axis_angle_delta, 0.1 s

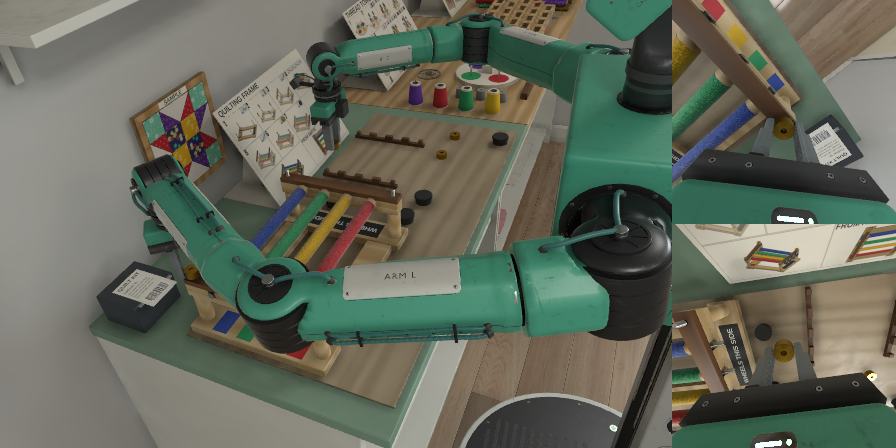R 685 -329 984, 0 0 -100, -3 -100 0, 29. L 780 174 977, 0 0 -100, 81 59 0, 29. Base. Camera 159 780 1677, 35 -71 -61, -92 -37 -10

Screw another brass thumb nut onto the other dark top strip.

right position: 3.4 5.6 1.3; rotation: 0.00 0.01 1.00 7.0; gripper: 1.9
left position: 0.0 -0.1 0.0; rotation: -0.87 -0.25 -0.42 0.1; gripper: 1.9
base: 0.0 0.0 0.0
